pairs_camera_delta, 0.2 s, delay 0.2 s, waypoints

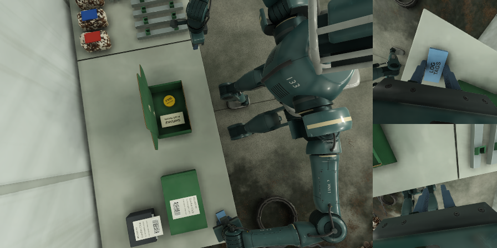R 36 -355 920, 0 15 99, -20 -97 14, 30. L 168 435 936, 0 14 99, -91 40 -6, 42. Base. Camera 1822, 0 -14 -99

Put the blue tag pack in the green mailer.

R: position x=+0 y=+1 z=+0 rotation rx=+0.0 ry=-0.1 rz=-0.2 | L: position x=-1 y=-5 z=-34 rotation rx=+0.0 ry=+0.3 rz=-0.1 grip=-6 | base forward=+0 left=+0 turn_left=+0.0
